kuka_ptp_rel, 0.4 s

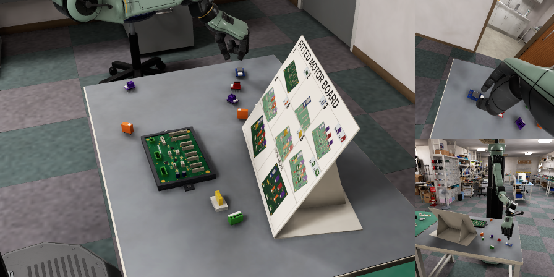R joints -17 30 55 -24 -54 56, 766 161 74, 7 14 -99, 89 -46 0, 10, tips 19 35 149, 21 76 152, 8 53 87, -13 49 78. Torso joints 778. Base. Camera 160 -1238 819, 28 77 -57, 93 -36 -4

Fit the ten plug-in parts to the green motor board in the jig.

PTP_REL {A1 1.34, A2 0.41, A3 -2.22, A4 2.29, A5 2.79, A6 -6.99}
GRIP(17.2)
SET_index({index_x 0.3, index_y -4.0, index_z -0.7})
